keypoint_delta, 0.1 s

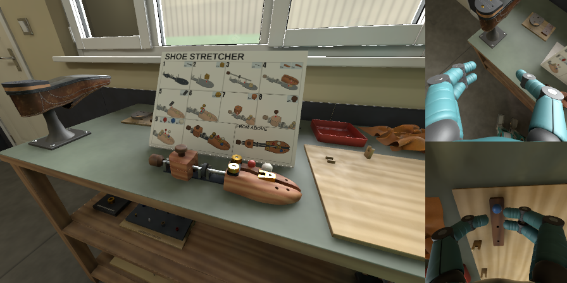R 655 200 237, -1 100 -1, -31 -1 -95, 22, tips 0 -20 130, 12 19 130, -12 19 131. L -395 -5 263, -23 79 58, 93 0 37, 69, tips 0 44 145, 12 -43 147, -12 -43 147. Base. Head -7 28. Camera 254, 0 46 89, 100 0 0

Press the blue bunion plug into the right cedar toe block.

R500509499501501504499501495t500500500i500499500m500499500 L500500500505500502496500498t500500500i500500500m500500500 B500500500 E500500
